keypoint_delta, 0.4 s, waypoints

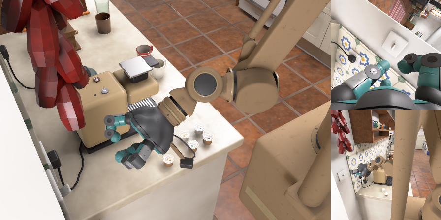R -84 564 419, -75 48 -45, -41 -88 -25, 27, tips 0 -3 115, 30 17 97, -30 17 96. Camera 1799, 1 72 70, 100 -1 0

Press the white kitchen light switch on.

R509495506500500499500500499t500500500i500500500m500500501
